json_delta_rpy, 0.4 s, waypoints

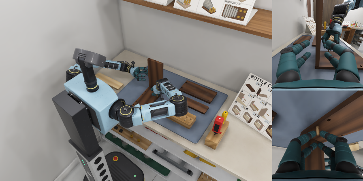R 514 -56 57, 25 46 -85, -84 54 4, 7, tips 18 -11 131, 19 13 131, -19 8 130, -19 -8 130. L 556 81 117, 14 -99 2, -99 -14 2, 40, tips 19 28 131, 19 -28 131, -19 -28 130, -19 28 131. Base. Camera -395 -849 1291, 47 53 -71, 69 -72 -8

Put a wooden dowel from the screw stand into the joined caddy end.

{"right": {"position": {"x": 0.5, "y": -0.2, "z": -0.7}, "grip": 0.14, "thumb": {"thumb_x": 0.0, "thumb_y": -5.0, "thumb_z": -0.2}, "index": {"index_x": 0.0, "index_y": 3.6, "index_z": -0.1}, "middle": {"middle_x": 0.0, "middle_y": 7.6, "middle_z": 1.0}, "ring": {"ring_x": 0.0, "ring_y": -7.3, "ring_z": 1.0}}, "left": {"position": {"x": -0.2, "y": -0.1, "z": 0.0}, "grip": 0.36, "thumb": {"thumb_x": 0.0, "thumb_y": -0.1, "thumb_z": 0.0}, "index": {"index_x": 0.0, "index_y": -0.2, "index_z": 0.1}, "middle": {"middle_x": 0.0, "middle_y": 0.0, "middle_z": 0.1}, "ring": {"ring_x": 0.0, "ring_y": 0.1, "ring_z": -0.1}}, "base": {"forward": 0.2, "left": -0.1, "turn_left": 0.0}}
